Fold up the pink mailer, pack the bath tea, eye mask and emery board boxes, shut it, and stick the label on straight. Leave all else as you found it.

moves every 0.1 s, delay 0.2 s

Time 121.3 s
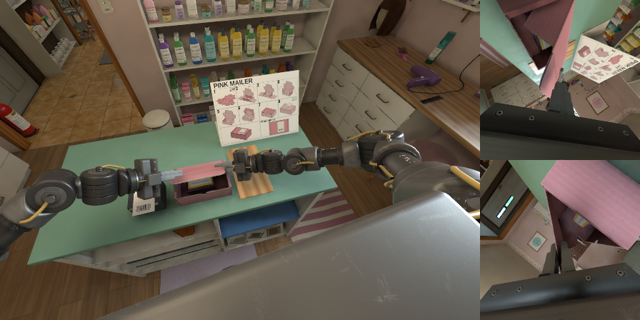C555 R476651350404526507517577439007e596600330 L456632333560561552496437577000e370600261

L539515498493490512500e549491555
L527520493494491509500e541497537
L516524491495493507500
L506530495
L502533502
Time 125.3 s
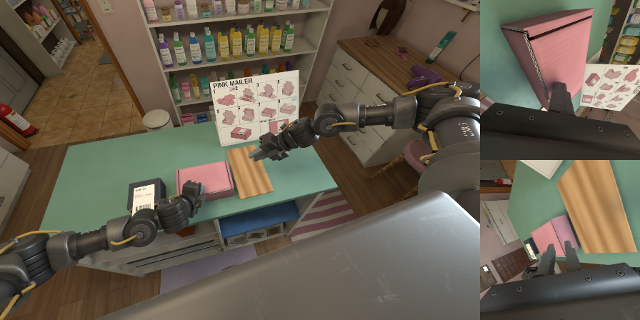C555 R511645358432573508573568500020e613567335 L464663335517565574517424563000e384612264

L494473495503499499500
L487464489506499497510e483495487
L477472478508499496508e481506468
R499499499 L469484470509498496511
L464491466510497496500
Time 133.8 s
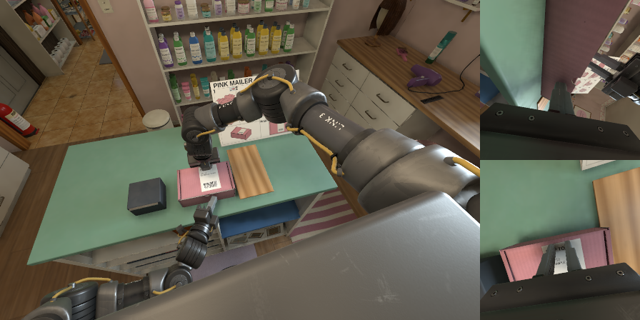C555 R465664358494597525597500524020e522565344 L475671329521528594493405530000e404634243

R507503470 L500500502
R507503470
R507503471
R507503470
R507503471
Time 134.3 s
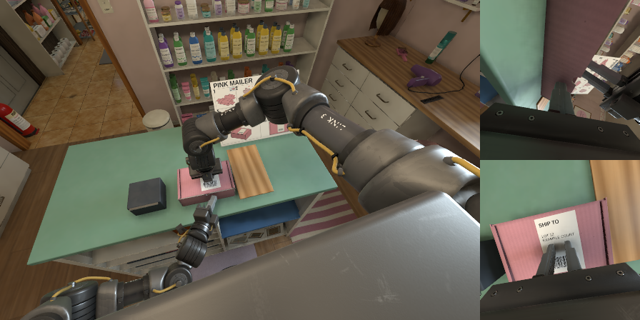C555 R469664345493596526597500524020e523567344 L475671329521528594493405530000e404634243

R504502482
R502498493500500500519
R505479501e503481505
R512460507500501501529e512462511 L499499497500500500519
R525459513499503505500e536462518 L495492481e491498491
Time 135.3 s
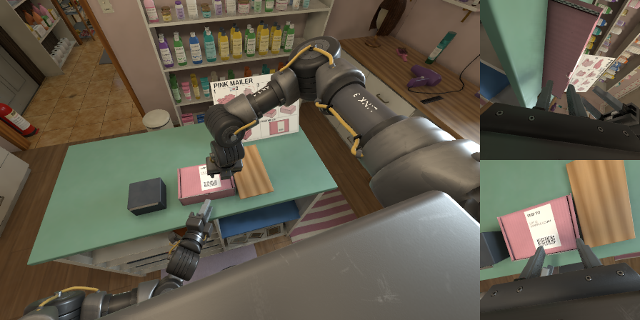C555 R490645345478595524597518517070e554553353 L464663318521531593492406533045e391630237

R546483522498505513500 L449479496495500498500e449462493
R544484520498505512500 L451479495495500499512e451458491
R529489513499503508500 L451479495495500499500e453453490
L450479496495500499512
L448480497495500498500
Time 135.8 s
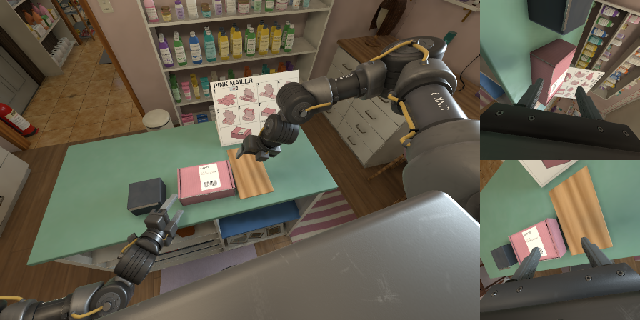C555 R512637355461589524592538508079e596553345 L437652316522540589490410543069e364610232

L451482497495500498500
R499500500 L469488497
L491495498
hold
hold
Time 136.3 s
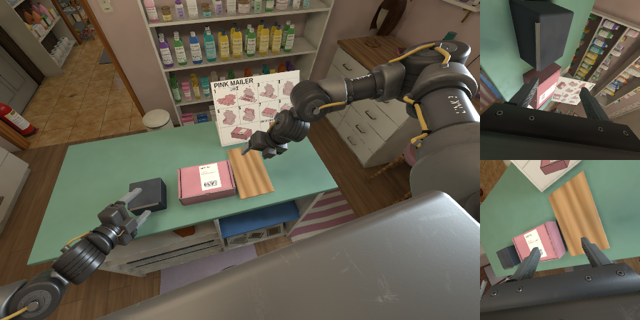C555 R512637355461589524592538508079e598553345 L420645314522545586488413548081e352590225

hold
hold
R498500500 L498500500
hold
L500500501
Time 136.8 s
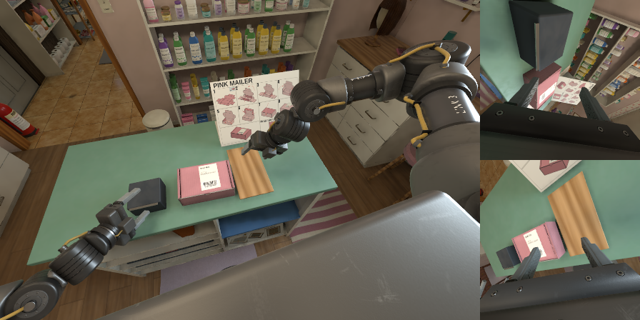C555 R512637355461589524592538508079e597553345 L420645314522545586488413548081e352590225

hold
hold
hold
hold
hold
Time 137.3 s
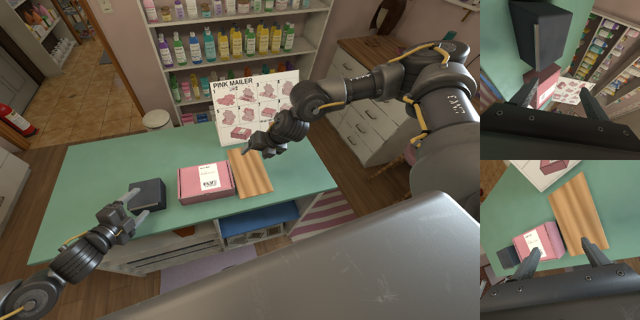C555 R512637355461589524592538508079e597553345 L419645314522545586488413548081e351590225

hold
hold
hold
hold
hold
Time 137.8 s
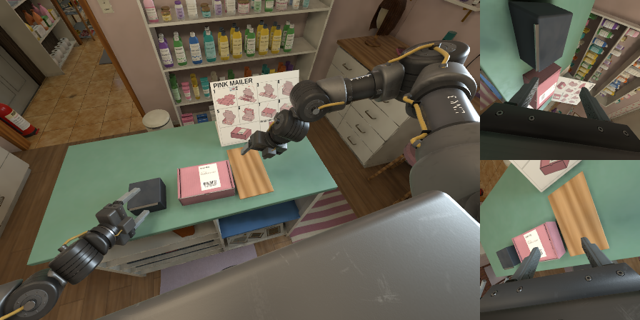C555 R512637355461589524592538508079e597553345 L419645314522545586488413548081e351590225

hold
hold
hold
hold
hold
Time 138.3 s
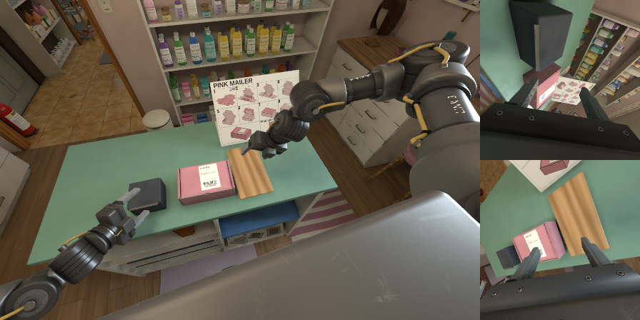C555 R512637355461589524592538508079e597553345 L419645314522545586488413548081e351590225

done
